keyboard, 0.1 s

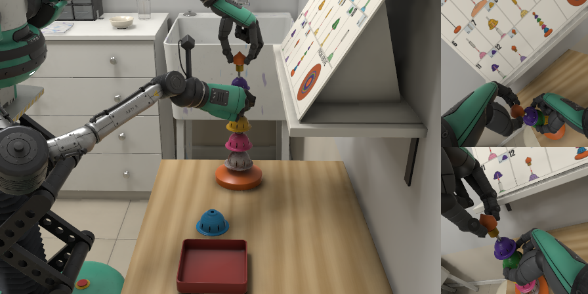R 38 442 1104, 25 55 80, 95 0 -30, 26, tips 17 18 125, 16 72 126, 6 45 63, -10 43 56, -22 42 51. L 40 333 1111, 1 100 1, -99 1 13, 23, tips 15 -27 124, 24 -64 125, 7 -65 125, -10 -43 55, -22 -41 51. Base. Camera 653, -1 45 89, 100 1 0

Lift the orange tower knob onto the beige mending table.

R> z2 thumb 0 -1 0 index 0 1 0 L> a4 r8 q2 x15 thumb 0 1 1 index 0 -2 1 middle 1 -1 1
